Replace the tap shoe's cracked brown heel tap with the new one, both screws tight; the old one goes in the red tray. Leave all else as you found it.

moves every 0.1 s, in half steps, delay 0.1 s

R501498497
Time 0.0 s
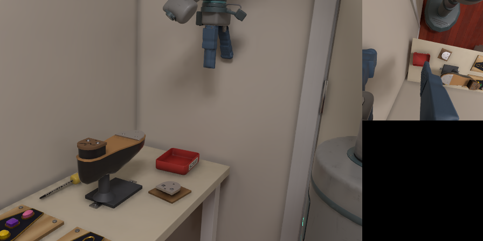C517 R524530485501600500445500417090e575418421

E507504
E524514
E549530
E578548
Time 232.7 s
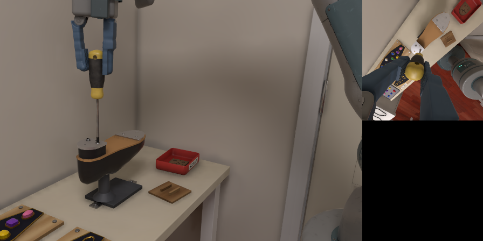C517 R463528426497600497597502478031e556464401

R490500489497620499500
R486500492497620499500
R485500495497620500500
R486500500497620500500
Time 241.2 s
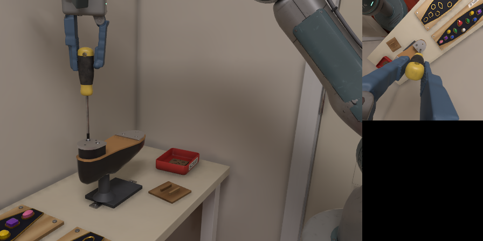C517 R449528433501600503400501502031e539476405

R517502514500620500500
R519502510500620500500
R518502505501620499500
R519502500501620498500
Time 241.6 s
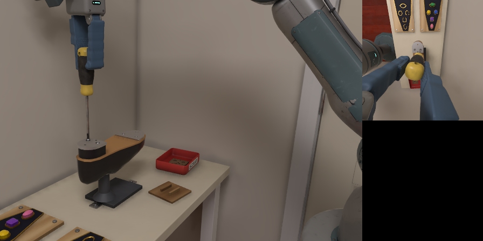C517 R452528436503600500438502579031e540476407

R516502497501614498500
R510502497500572500500
R504502500500526500500
R502502500
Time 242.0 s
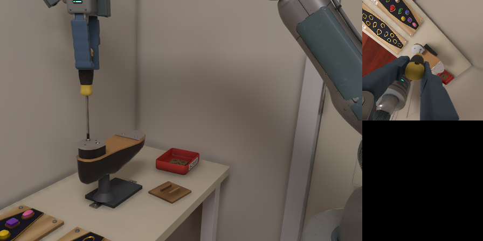C517 R455528436504600498508502600031e542474407

hold
R502500500
R500494500500498500500
R498488500500488500500
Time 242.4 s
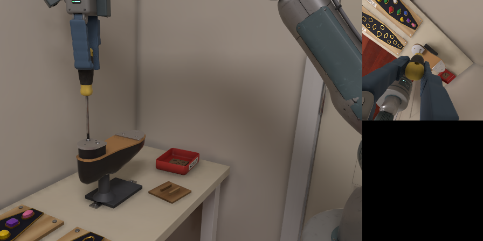C517 R455528436504600498509502600031e542475408

R494486501500450502500
R492492499500410502500
R488496496502388502500
R487498494502382500500
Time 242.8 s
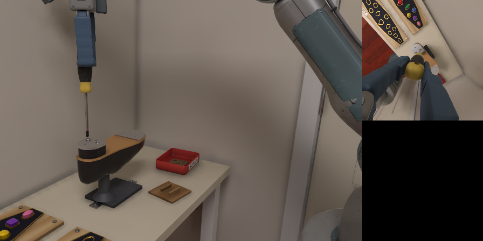C517 R453526436504600499474502597031e540476407

R491496491500380500500
R493496489499380502500
R495496488498380501500
R499496485500380500500
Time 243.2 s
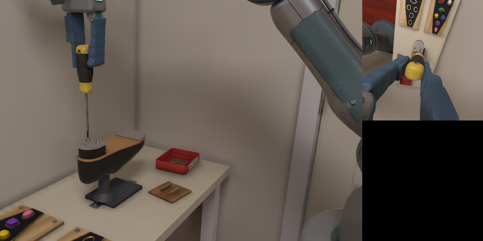C517 R450526434503600503409501541031e539476406

R500498484500380500500
R506498484500380500500
R509496486500380500500
R512496488500380500500
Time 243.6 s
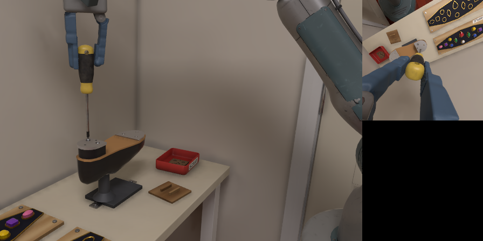C517 R450526430499600504417501445031e543473403

R513498490500380500500
R517496492500380500500
R520496495500380500500
R520496500502380500500
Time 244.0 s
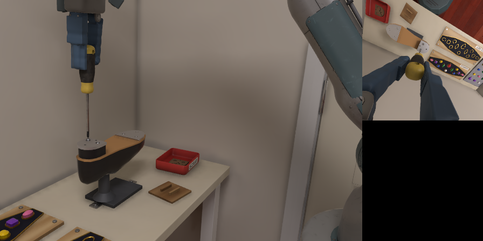C517 R452526428496600501490500400031e547470403

R518496502502380500500
R517498506502380500500
R516498509502380501500
R516496512502380501500
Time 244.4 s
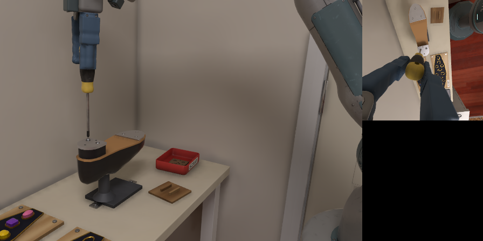C517 R455526429496600498563501423031e549469403

R513496512503378500500
R509498513503386501500
R506502507502430501500
R504504502502474502500
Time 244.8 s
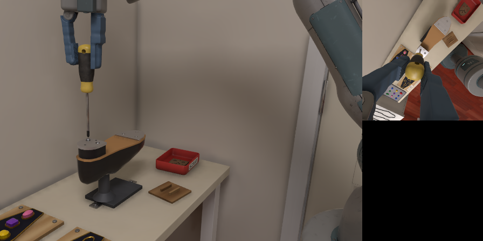C517 R457526431499600496600501499031e548469405

R504504498
R504506498500508502500
R500506492498550500500
R496502486498594500500
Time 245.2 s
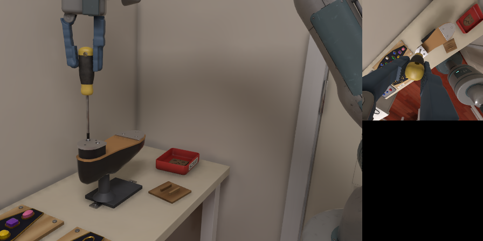C517 R458528431498600496600502504031e549469404

R492502485498616500500
R487502488498622501500
R486502492498622501500
R484502496499622501500
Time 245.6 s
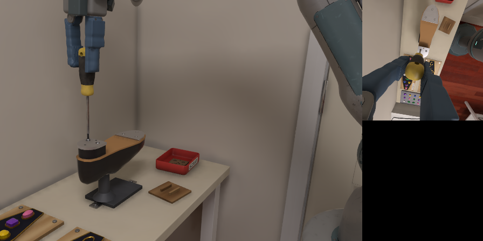C517 R456528428496600498577502437031e549468403

R484502499499622502500
R483502504499622502500
R485502508500622502500
R487502513498622504500
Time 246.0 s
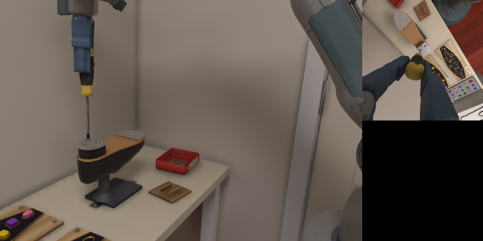C517 R452528428497600502499502400031e546470402

R490502516499622504500
R494502517499622503500
R496502520501622501500
R500502520502622501500
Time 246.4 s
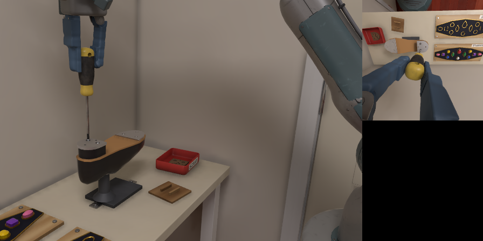C517 R449528430499600503421501438031e541474404

R505502519501622503500
R509500518502622502500
R513502515502622502500
R517502514502622499500
